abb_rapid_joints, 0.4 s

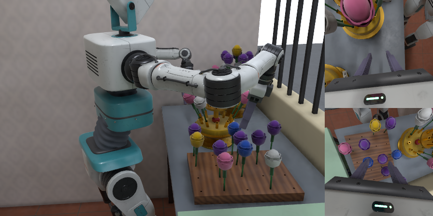R joints 100 79 -93 107 -69 91 75, 384 -345 257, -6 30 -95, 74 66 16, 70. L joints 67 47 -72 88 97 -81 -69, 479 179 142, -11 -40 -91, -96 27 -1, 54. Torso joints 376. Base. Camera -320 -1118 704, 41 84 -36, 89 -45 -3
T_ROB_R: MoveAbsJ [100.0,79.3,-93.3,106.6,-69.3,90.7,75.3], vmax, fine, tool0;
T_ROB_R: g_MoveTo 69.6;
T_ROB_L: MoveAbsJ [67.1,47.1,-71.7,88.2,97.4,-80.9,-68.9], vmax, fine, tool0;
T_ROB_L: g_MoveTo 54.3;
Set_torso [375.8];
Set_base [0.0,0.0,0.0];

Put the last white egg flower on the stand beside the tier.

T_ROB_R: MoveAbsJ [102.8,78.8,-98.7,92.3,-75.9,97.0,60.2], vmax, fine, tool0;
T_ROB_L: MoveAbsJ [67.2,47.1,-71.7,88.2,97.4,-81.0,-68.8], vmax, fine, tool0;
Set_base [-0.2,0.0,0.0];
